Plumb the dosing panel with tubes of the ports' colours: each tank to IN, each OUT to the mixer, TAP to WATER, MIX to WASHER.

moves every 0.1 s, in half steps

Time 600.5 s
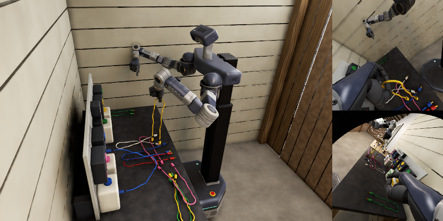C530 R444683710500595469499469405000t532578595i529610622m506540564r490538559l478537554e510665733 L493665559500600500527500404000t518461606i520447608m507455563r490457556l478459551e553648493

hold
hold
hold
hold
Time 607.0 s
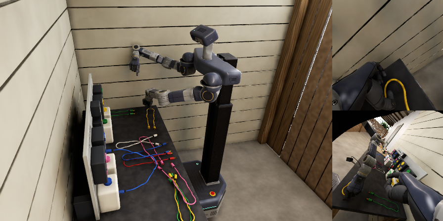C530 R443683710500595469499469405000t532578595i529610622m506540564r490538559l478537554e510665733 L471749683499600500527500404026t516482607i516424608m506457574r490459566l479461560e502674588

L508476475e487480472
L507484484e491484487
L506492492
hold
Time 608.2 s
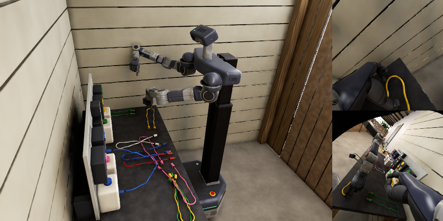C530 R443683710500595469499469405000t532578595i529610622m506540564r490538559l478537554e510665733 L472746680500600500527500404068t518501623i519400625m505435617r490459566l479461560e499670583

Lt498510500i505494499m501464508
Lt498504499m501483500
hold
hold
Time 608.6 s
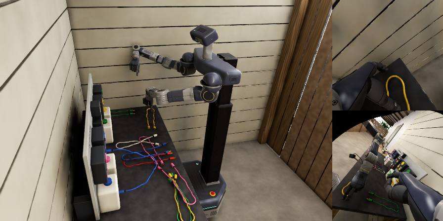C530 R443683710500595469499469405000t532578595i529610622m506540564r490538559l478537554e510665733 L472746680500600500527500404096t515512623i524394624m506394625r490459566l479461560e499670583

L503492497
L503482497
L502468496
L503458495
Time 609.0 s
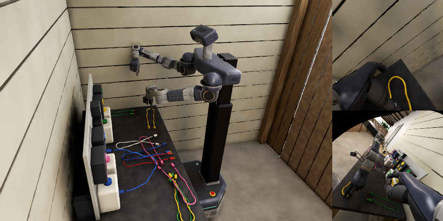C530 R443683710500595469499469405000t532578595i529610622m506540564r490538559l478537554e510665733 L472741679500600500527500404096t515512623i524394624m506394625r490459566l479461560e499668582

L505452493
L505454493
L505464496e496480493
L503478497e497484500
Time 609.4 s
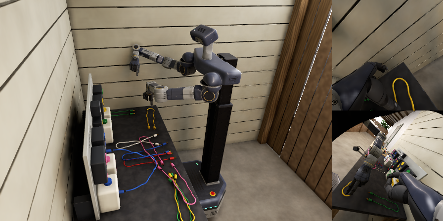C530 R443683710500595469499469405000t532578595i529610622m506540564r490538559l478537554e510665733 L473732678499600500527500404096t515512623i524394624m506394625r490459566l479461560e497663579

hold
hold
hold
L502498499
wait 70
Lt503498501i500501501
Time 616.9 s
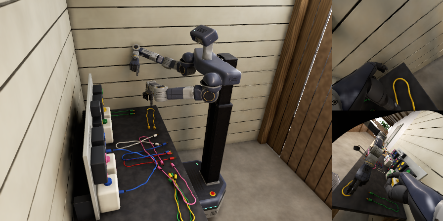C530 R443683710500595469499469405000t532578595i529610622m506540564r490538559l478537554e510665733 L472732678500600500527500404096t515512623i524394624m506394625r490459566l479461560e497662579

Lt528482502i501490496m500493499r500501504l500500501
Lt554451492i502478488m499482496r499496528l500501511
Lt556423472i502470480m499465486r494459553l493483538
Lt524410455i502472478m498466483r492405534l482442540
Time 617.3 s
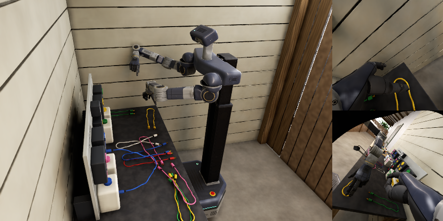C530 R443683710500595469499469405000t532578595i529610622m506540564r490538559l478537554e510665733 L472732678500600500527500404079t568470617i525376615m506374621r489455596l479461575e497662579

Lt491428459i501483485m499479487r492401502l480419513
Lm499489491r498435478l487438492
Lt483484492i501497496m500494494r501487491l495476489
Lt493500504i502504503m500515510r502508506l498495496
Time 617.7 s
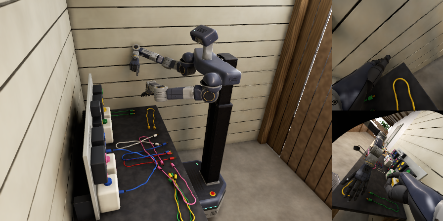C530 R443683710500595469499469405000t532578595i529610622m506540564r490538559l478537554e510665733 L472732678500600500527500404028t561399576i526361603m505350606r482359601l460384592e497662579

Lt492509512i503511510m500574518r503551520l501518510
Lt486516516i502522515m501606483r506592495l512559507
Lt478518514i502519512m501586447r507589456l519577476
Lt481512508i501513507m501539446r507550441l515558457
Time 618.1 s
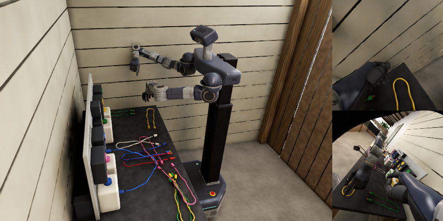C530 R443683710500595469499469405000t532578595i529610622m506540564r490538559l478537554e510665733 L472732678500600500527500404000t549410590i528379617m505443610r484434615l467424604e497662579

Lt489507502r502512458l509520457
Lt495502498i500500499m500500493l503501482
Lt499502498i500501500m500499494r500500494l501500494
Rt500499502i499500500 Lt500503501i500500499l500500497
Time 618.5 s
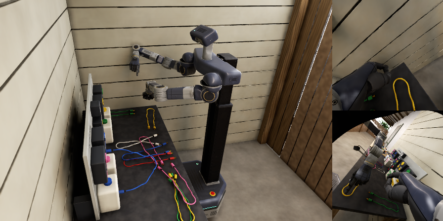C530 R443683710500595469499469405000t532578595i529610622m506540564r490538559l478537554e510665733 L472732678500600500527500404000t533419594i529392623m505461568r490463561l478463557e497662579

Rt499487515i496500501m500500502 Lt500501500i500498498l500500498
Rt495462528i492498502m500501505r500500502l500500501 Lt500501500
Rt489426528i489495502m500502507r500501505l501500501 Lt499501500l500499499
Rt487429516i491496501m500503509l501501504
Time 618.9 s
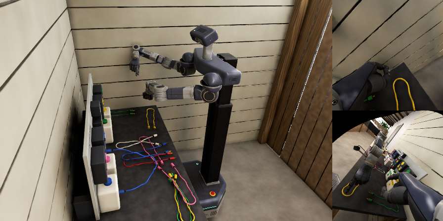C530 R443683710500595469499469405017t528543622i521608623m506541568r490538561l478537555e510665733 L472732678500600500527500404000t533422594i528394624m505460564r490462558l478463555e497662579

Rt488453503i494498500
Rt492475496r500500502
Rt495487496i499500500r500501501
Rt498491498r500501501l500501501
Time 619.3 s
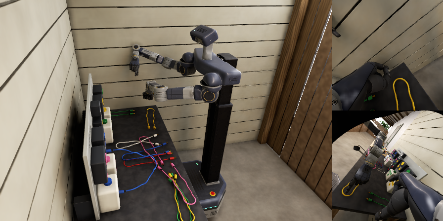C530 R443683710500595469499469405068t516492624i515606623m506543574r490539564l479538558e510665733 L472732678500600500527500404000t532422595i528394624m505460564r490462558l478462554e497662579

Rr500501501
R503498497t500502501i500496501 L503498497
R508500485r500501501 L504492489503498500500
R515502469t500507502i500494502 L502484475504494502500
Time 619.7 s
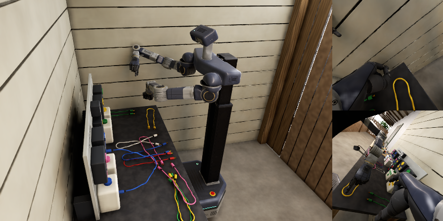C530 R444683709500595469499469405069t515490624i515603624m506543574r490540565l478539559e511666734 L473731678500600500527501404000t532422595i528394624m505460564r490462558l478462554e497662578

R522504442503498500500t500507502i500492502m500500499 L498476449504490502500
R525508415506498500500t500503500i500494501m501500500e520530502 L497474423507488502500e493474421
R525514400506498500500t500503500i500496500e514528498 L496478403507488502500e496474403
R520516394506498500500t500505499i500497499e503528492 L497486395507488502500e505482398
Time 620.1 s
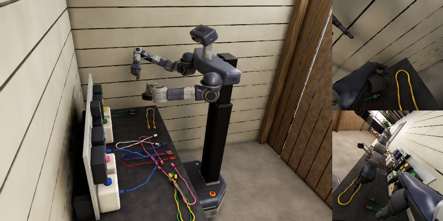C530 R448686693500596472500472404059t515496625i515595626m506543574r490541566l478539559e515672734 L471727663498600505535505407000t532422595i528394624m505460564r490462558l478462554e495656561

R514520393506498500500t500503500i500496500e491526487 L498494393506490500500e515488398
R510520394504498499500t500506500i500495500e484522485 L500496395504492502500e523492401
R508522396503498500500i500495496e477518483 L501498397504492502500e532494405
R507524394504498502500t500504499i500496495e473518478 L502498395503492500500e538496407
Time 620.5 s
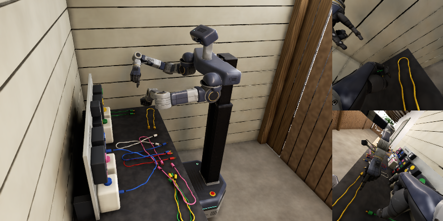C530 R450690673501597476501476403051t515501625i515591625m507543574r490541566l478539559e512677731 L471726642496600509541510409000t532422595i528394624m505460564r490462558l478462554e501654538

R507524394504498502500t500505496i500496492e468514475 L505502393503492500500e545498408
R507524394504498502500t500504494i500496492e462510472 L508504393504492502500e554498412
R508528396504498499500t500504493i500495493e460508469 L510504394503494503500e560500417
R507530397503498500500t500504491i500495492e459508464 L511504396501494502500e567502422
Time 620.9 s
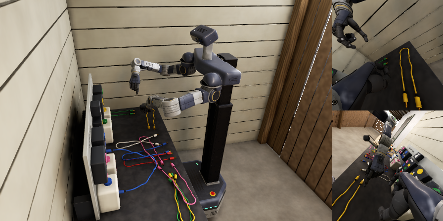C530 R451697647501598480503480402041t516508619i516583615m507543574r490541566l478539559e504679725 L471726616493599511547513413000t532422595i528394624m505460564r490462558l478462554e513653518

R505534398504498502500t499505491i500495493e458508460 L514506396503492500500e574506426
R508536398504500502500t500508490i500496495e454504455 L517508396504492502500e583514431
R509536400504500502500t501508494i501496498 L517508396504494502500e593524433
R510538402504498502500t501506496i500496499 L518508395503494500500e599536444
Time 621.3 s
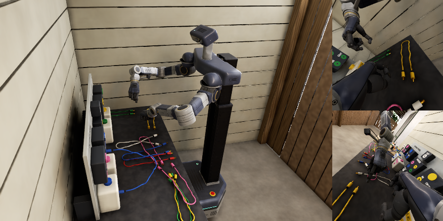C530 R452705624501599483504483401029t516516608i516577608m507543574r490541566l478539559e494680715 L474728593492599514552516416000t532422595i528394624m505460564r490462558l478462554e531656502

R512544403506498500500i501495500 L521510398501494502500e604542453
R513550405507498502500t501507499i501492500 L522512400503492503500e606542464
R515554410507498502500t501510500i500495500 L523514398503492503500e607540474
R519558415507498502500t501509500i500495500 L525514397503492503500e605542487
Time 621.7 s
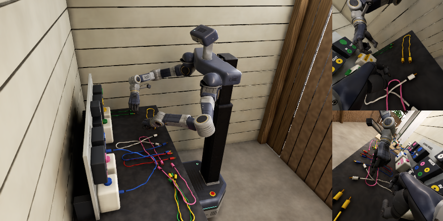C530 R454714606501599488506488401020t516522607i517570608m507543574r490541566l478539559e485681702 L478730573489598516556519419000t532422595i528394624m505460564r490462558l478462554e555665494

R524564424507498502500t500502500i500499500 L528516400503492503500e598542498
R528570434507496502500t500497499i501496499m499500499r500500499 L529518402503492503500e592538506
R531574450508496501500t500499500i500497500m499500500r500500501 L532520405503492503500e581536512
R530574464508496501500t500502500 L533522409504492502500e574532516
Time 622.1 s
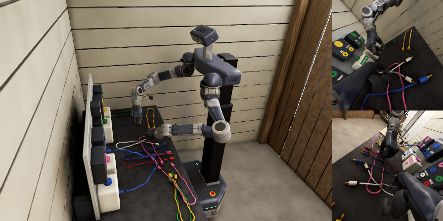C530 R460731588501600495509495401014t517525606i518566607m506543574r490541565l478539559e481684689 L485734549485597518561523424000t532422595i528394624m505460564r490462558l478462554e577674495

R526564478507498502500t501504500r500500501 L532526417504490502500e561530519
R523554490505498503500t500502499i500496499r500500499 L530526427503490503500e549528521
R516538500t500501500i500499500r500500499 L526526441503492503500e537524518
R508522501t500502499i500497499m500501500 L520526456501494502500
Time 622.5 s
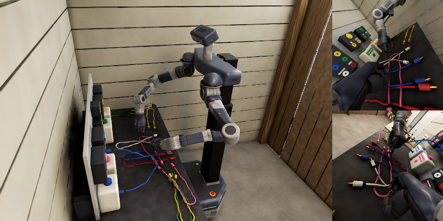C530 R465744585500600500510500401010t517529606i518564608m506543574r490540566l478539559e482688685 L491740532482596521565528430000t532422595i528394624m505460564r490462558l478462554e589680499

R503510503500500500500t500500501i500501500 L513522473500496500500
Rr500500501 L505514485
L503506495
hold
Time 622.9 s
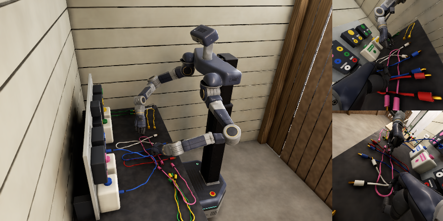C530 R465745585500600500510500401010t517529607i518565608m506544574r490540566l478539559e482689685 L492744527481596521567528431000t532422595i528394624m505460564r490462558l478462554e591682501

hold
L501498502
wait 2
L500498503
R501500504 L498496504
hold
